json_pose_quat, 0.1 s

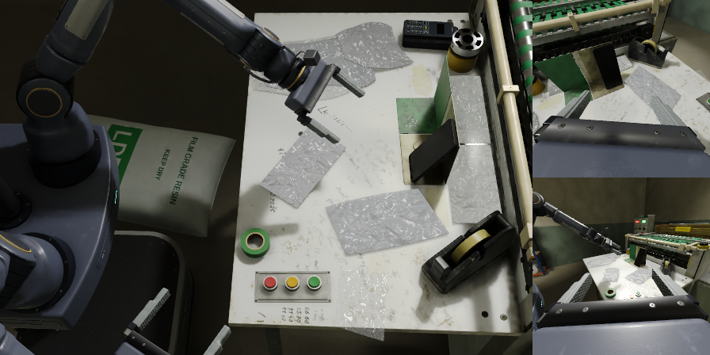R 429 -287 275, 50 86 -7, 87 -50 5, 110. L 680 185 170, 78 -31 -54, -44 -89 -13, 110. Camera 615 -605 1232, -7 51 -86, 100 5 -5
{"right": {"position": [0.429, -0.287, 0.275], "rotation": [0.326, -0.624, -0.382, -0.599], "gripper": 0.110}, "left": {"position": [0.680, 0.185, 0.170], "rotation": [0.053, 0.847, -0.229, 0.477], "gripper": 0.110}}

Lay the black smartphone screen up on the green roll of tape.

{"right": {"rotation": [0.326, -0.623, -0.382, -0.599]}, "left": {"position": [0.729, 0.173, 0.155], "rotation": [0.024, 0.881, -0.159, 0.444]}}
